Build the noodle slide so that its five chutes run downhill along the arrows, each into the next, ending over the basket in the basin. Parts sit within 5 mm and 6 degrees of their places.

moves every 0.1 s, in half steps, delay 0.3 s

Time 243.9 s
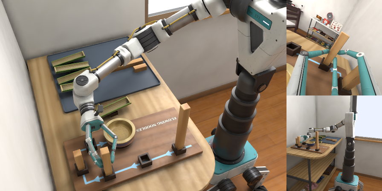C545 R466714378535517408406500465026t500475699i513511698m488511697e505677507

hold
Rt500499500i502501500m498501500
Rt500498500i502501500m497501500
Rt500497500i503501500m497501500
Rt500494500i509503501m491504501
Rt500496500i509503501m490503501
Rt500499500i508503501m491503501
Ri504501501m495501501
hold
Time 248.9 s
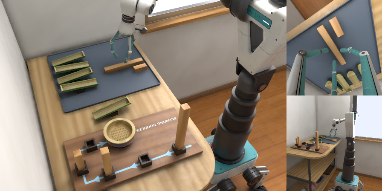C545 R475721532484598493441484421048t500469699i526515699m474516699e548623601

R502508499502500499500
R502520499
R502532499
R502538499
R503540498
R503538498
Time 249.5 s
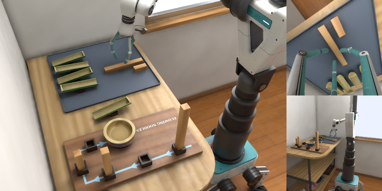C545 R475724533484599493441485421048t500469699i526515699m474516699e547624601

R503532498
R503520501
hold
R502502499
hold
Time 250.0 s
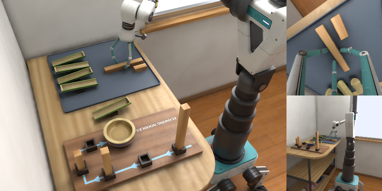C545 R475731533484599494441486420048t500469699i526515699m474516699e545627600

hold
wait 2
Rt500505500i495497500m504497500
Rt500510500i491495500m509494500
Rt500503499i496497499m504497499
Rt500507498i490494497m509494497
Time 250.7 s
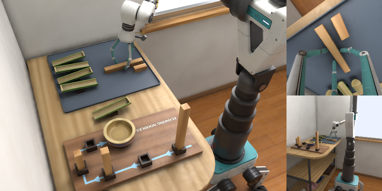C545 R475732533484599494441485421046t500470699i525515699m475515699e545627600

Rt500506498i489493496m509496497
Ri490494497
R503492498t500505499i488494497
R503486498m506501499
R503470501i489494497
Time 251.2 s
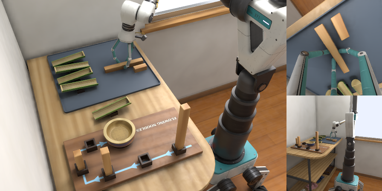C545 R475732533484599494441485420030t500479698i521512699m482508698e545627600

R503452501m507502499
R502438499i489493497
R503430498500502500500t500503500i490493497
R503438498
R502454499
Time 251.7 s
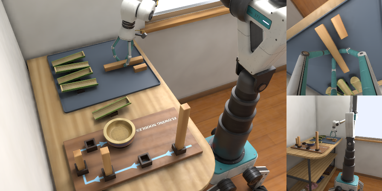C545 R475726533484599494441485421029t500480698i521512699m483508698e546625600

R502472499
Ri489494497m506498499
hold
hold
Rt500504499
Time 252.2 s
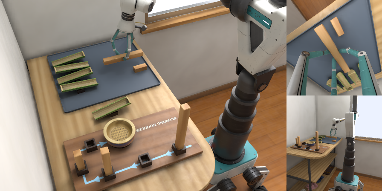C545 R475718533484599494440485421029t500480698i521512699m483508698e548623601

Rm506501499
hold
R503494493t500503499
R505488485i489493497m506501498
R510478460502502499500
R516466428501506494500m507501498
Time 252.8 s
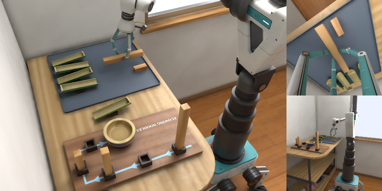C545 R475718533484599494440485421028t500480698i521512699m484507698e548623601

R518458403504512488500
R517456389508522479500e402564444
R516458388508528471500
R515460390510534467500
R516462395508534464500
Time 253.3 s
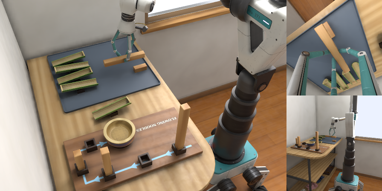C545 R477713520489599496436490424028t500480698i522512700m484507698e539630597

R517464397508536464500
R515464398505536463500
R516466399502536463500i488493496m506502499
R515468400501536464500
R515468400498536463500
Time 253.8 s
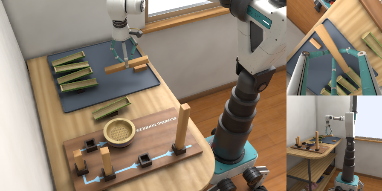C545 R481706500512599501420510441028t500480698i522512700m484507698e518640579

R515470400496536464500i488494497m505498499
R516472402493536464500
R516474402492536465500
R517474404490536466500m506501498e473506451
R517476404488536467500i490493496e478510455
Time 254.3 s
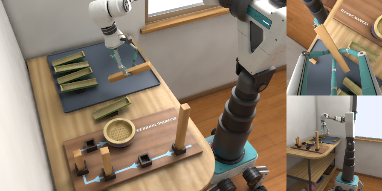C545 R485700480536593494413531462028t500480698i521512700m484506698e506644563

R517476404487536465500e482510461
R517478404486536466500m506502499e487518465
R518480405484536468500i490492497
R519480404482536469500
R522482405481536470500
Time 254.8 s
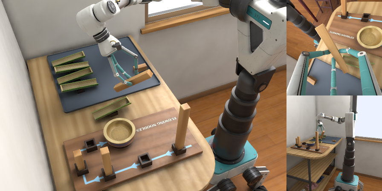C545 R489695460553582477415549480028t500480698i521512699m484506697e501646553

R521484403479538471500
R522486405477538472500
R522488405476538470500i488494497m505499499
R524490404474536471500
R526494403474536474500
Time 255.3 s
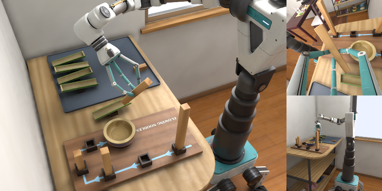C545 R493691440560565453424564493028t500480698i522512700m485507697e501651550

R526496403472536475500m506501499
R526498403472538478500i490493497
R526504403470538479500e524550504
R526510403468536480500
R527516405468536483500
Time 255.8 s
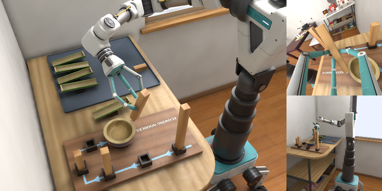C545 R497689419555544430435576497028t500481698i521512700m484506698e504660549

R526528407471532485500i490492496
R525538413475528487500
R520546428480522491500
R516546447i490493497
R510538467
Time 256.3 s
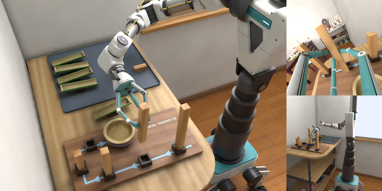C545 R500692400541523412444583495028t500480698i522512699m484506698e509672547

R505526482497504499500m506502498
R506514491
hold
hold
hold
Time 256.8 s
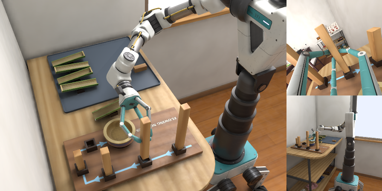C545 R502699392536517408446584494028t500481698i522512699m485507697e512679543

R502502499
R501506497501500497500
R501510497
R501516497
R503522498
R503528498
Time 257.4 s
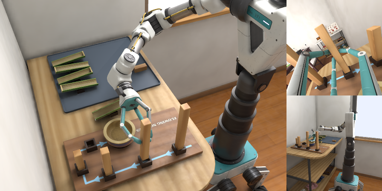C545 R502699392536516408446584494028t500481698i522512699m485507697e512680542

R504534500
R502536499i489492496m505502499
R502528499
R502518499
Ri489492497
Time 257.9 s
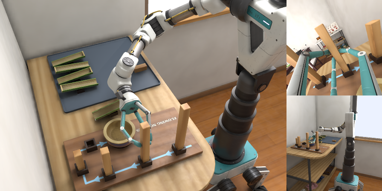C545 R502705392536516408447585494028t500481698i522512699m485507697e514683541

hold
Ri489493497
Rm505503500
hold
hold
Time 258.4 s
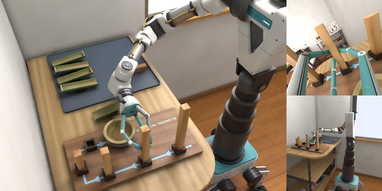C545 R502708392536516408447585494028t500480698i523511700m485505697e515684541

Rt500502500i494497499m502502500
Rt500499500i499500500m500500499
Ri501500500m499501500
R503498498500498500500t500498500i501501500m498502500
Rt500498500i502501500m498502500
Rt500497500i502502500m497502500
R503498498500500500500t500494501i504503500m493506501
R503498501t500494501i502503500m493507502
Rt500495501i500502500m494506502
Rt500497500
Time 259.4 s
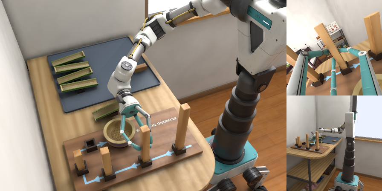C545 R502708392537516408447585494037t500475698i526513700m480508697e515684540

R503496501m498502500
R500496504t500499500m499501500
R498494511
R492490521
R492488529e499488524
R490488533
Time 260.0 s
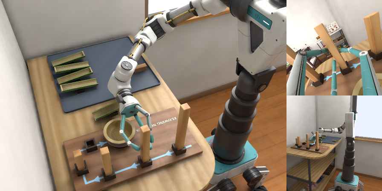C545 R501708392537516408447585494048t500470699i527515700m474515699e515684541

R491492527
R495494518
R498496511
R500496504
hold
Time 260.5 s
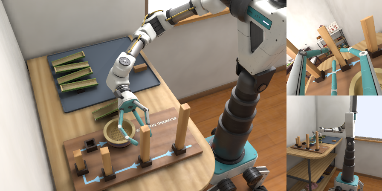C545 R499706398537516408447585494048t500470699i527515700m474515699e515682545

hold
hold
R503494508t500504500i496498499m504498500
R501490523t500504499i494496498m505497499
R498488556506500501500t500501500i498499499m501500500
R497484588511498502500t500501500i498499500m502499500
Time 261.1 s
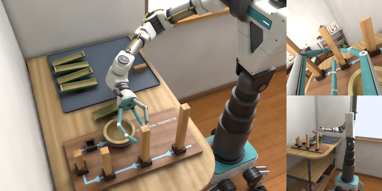C545 R499706399537516408447585494046t500470699i526515700m475514699e515682546

R495484615522494505500t500505499i494497499m506497499
R494486625532492506500t500501500i500500501m501500500
R494488627540490507500t500504499i495497499m505497499
R494492625546490509500t500498501i503502501m496502501e496404571
R494494625549490509500m497501501
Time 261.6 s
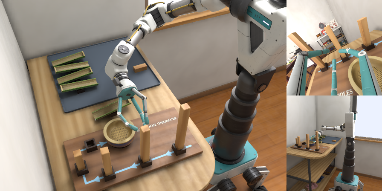C545 R498704415538525411446584500032t500476698i519511698m481511698e516674559

R493496623549490509500i504502501
R493498623549490509500
R495502622547490510500
R495502622548490512500
R495502622548492512500
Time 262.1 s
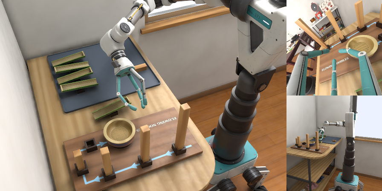C545 R497706441541553426440577522038t500474699i522513699m478513699e517656572

R495504622548492512500
R497506621548492512500
R496508619548492512500
R497510618548492512500
R496512619548494512500
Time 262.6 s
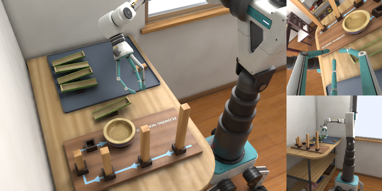C545 R495708467539576448433562541039t500474699i522513699m478513699e520646579

R497514618548494512500
R497516618547494515500
R496518616547494515500
R498520615547494515500
R497524611545494514500
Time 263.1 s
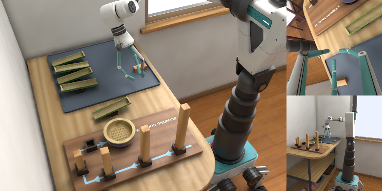C545 R494712492534591477427541555039t500474699i522513699m478513699e523641583

R499526605539496513500
R498526594531496511500
R499524577521498508500
R501522557
R501516535507498503500
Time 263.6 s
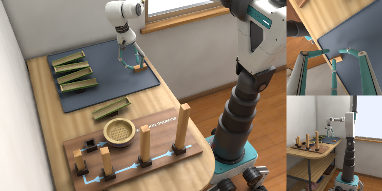C545 R492718516526597504422518560039t500474699i522513699m478513699e527639587

R500510519
hold
hold
hold
R504498500
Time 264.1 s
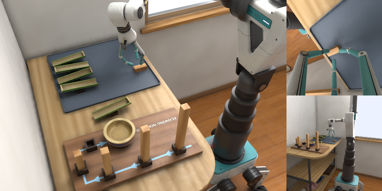C545 R492721524523597510421513560039t500474699i522513699m478513699e529638589

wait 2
R503508498
R503518498502502499500
R503530498
R503536498
R503538498
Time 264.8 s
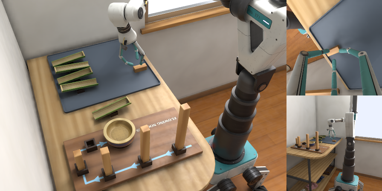C545 R492722524523597510421513560039t500474699i522513699m478513699e529638589

R502538499
R502530499
R502520499e497496499
Re498492501
hold
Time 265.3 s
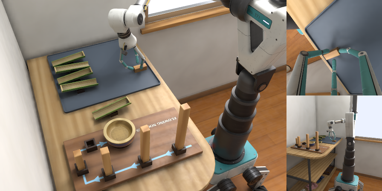C545 R492729524524596510422513561039t500474699i522513699m478513699e528641588

hold
hold
hold
Rt500502500i498499500m502499500
Rt500504500i496498500m504498500
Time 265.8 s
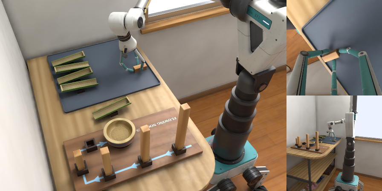C545 R492731524524597510422513561039t500474699i522513699m478513699e528640588

Rt500504500i496498500m504498500
Rt500504500i496498500m504498500
Rt500504500i496498500m504498500
Rt500501500i496498500m501500500
Rt500502499i497498499m504498499
Rt500506498i492495497m509494497
Rt500510497i490494496m513491495
R503490498
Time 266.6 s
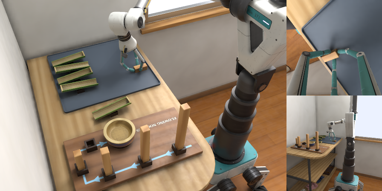C545 R492731524524597510422513561028t500479700i517510700m482511700e528640588

R503480498t500510497
R502462499m511491496
R502446499
R502434499m510490496
R504434500
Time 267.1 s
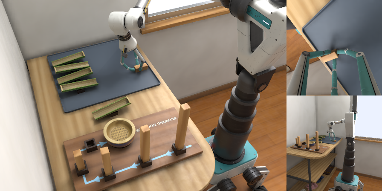C545 R492730524524597510422513561024t500480699i515508699m484511699e528640588

R502446499
R503464498
R502480499
Rm510489496
hold
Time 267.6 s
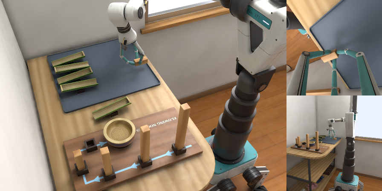C545 R492719524524597510422513561024t500480699i515508698m484510699e529637589

hold
hold
R496492491
R485486481
R463478457496494505500
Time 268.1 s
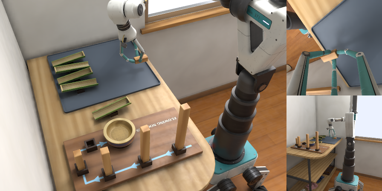C545 R492718524524597510422513561024t500480699i514508698m483510699e529636589

R443472437495488510500
R436472427490478518500i493496498m510489496
R440472422486472526500
R449476424482466531500
R454480425478464533500
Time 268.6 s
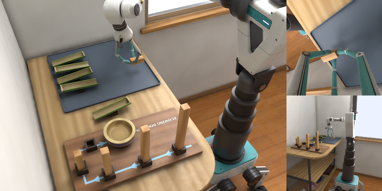C545 R484714516520598509418511557024t500480699i514508698m483510699e523639584

R459482424478462533500
R461484425477462531500
R465486423473462529500
R465486423472462527500i495496498m511489495
R466488422471464526500
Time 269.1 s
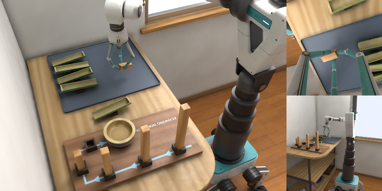C545 R473711501498600498406499535024t500480699i514509699m483509699e520641581

R466488422471464526500
R470490420469464522500
R471492421467462523500
R473492420465462520500
R473494420465462520500
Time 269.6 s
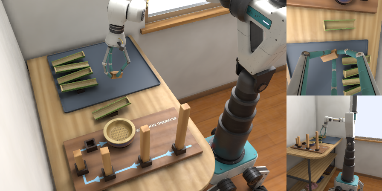C545 R465709484484596477402487512024t500480699i514508699m483509699e520643581

R472494418463464517500
R473496417465464515500
R473496417464464514500t499509498i496496499e489516483
R475498416463462512500
R477498415462462510500
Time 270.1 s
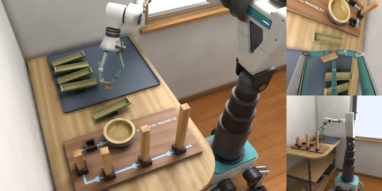C545 R458708467482586452403475492024t500480699i514508699m483509699e520647580

R478500414462462508500
R478500414461464506500
R477502412462464503500t499508498i497498499m509491497
R477502412461464502500
R479504411462464500500t500507498i498498499m508492497
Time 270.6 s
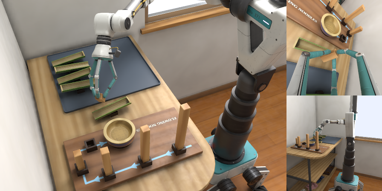C545 R454707449493570429410466475025t500480699i515508699m483509699e516652573

R481504410461464499500t500508498
R482506409463464498500
R484508408463464495500
R485510410465464494500
R487510409467468493500
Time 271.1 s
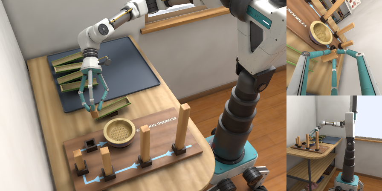C545 R450707431513549414417458464025t500480699i515508699m483509699e509664556

R489512412472472494500
R494514423481480496500
R497514440489488498500
R500512460
R500508478
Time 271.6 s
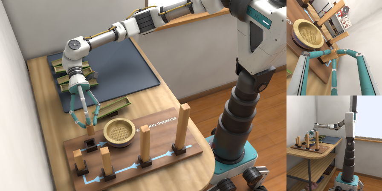C545 R448708413534529410423453456025t500480699i515508699m483509699e502671526

R501504490
hold
hold
R503498501500500500500
hold
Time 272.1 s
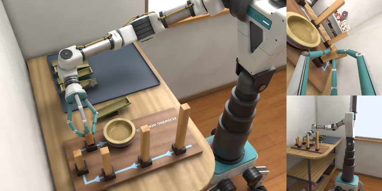C545 R448710408536527411424453455025t500480699i515508699m483509699e501671517

hold
R503496498
hold
R504500500
R503504501502500499500
R503510501i498499500
R503514501
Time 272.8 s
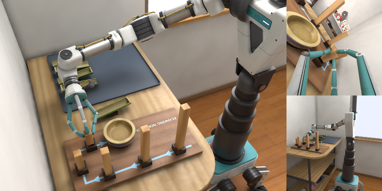C545 R448710408536527411424453455025t500480699i515508699m483509699e501671517

R503520501
R504526500
R504530500
R504532500
R503526501501500502500
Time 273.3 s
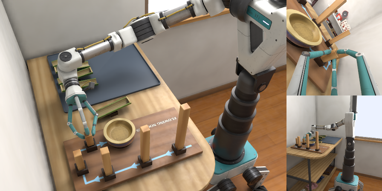C545 R448714409536527411424453455025t500480699i516508699m483510699e501671515

R504516500
R504508500
hold
hold
hold
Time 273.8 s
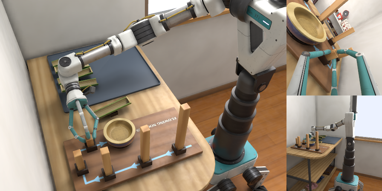C545 R448719408536528411424453455025t500480699i516508699m483510699e502672511

hold
Rt500504499i498499499m504495498
Rt500499500i499500500m500500501
Ri501500500m499500500
Rt500498500i502501500m498501500
Rt500498500i502501500m498501499
Rt500497500i502502500m497501500
Rt500497500i503502500m496501500
Ri504503500m497501500
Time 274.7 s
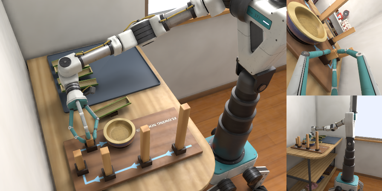C545 R448720409536528411424453455030t500478699i518509700m482511699e502672511

hold
hold
R504494502
R502488506
R496480517e491484508
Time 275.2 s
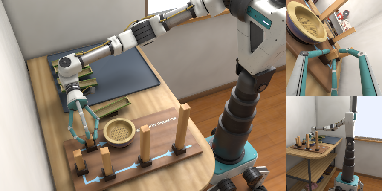C545 R448720408536528411424453455038t500474699i522513700m478513699e502672511

R492466529
R489458538
R488456541
R491462534
R493472523
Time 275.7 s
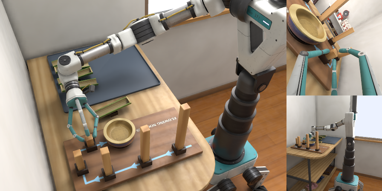C545 R446717411536528411424453455038t500474699i522513700m478513699e501670515

R499482513
hold
hold
hold
hold
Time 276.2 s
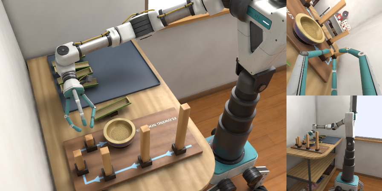C545 R444711417536528411424453455038t500474699i522513700m478513699e500668519

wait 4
R507496503 B501501500
R509496506 B502502500
R510498512 B504504500
R514498515 B507506500
R516498521 B509508500
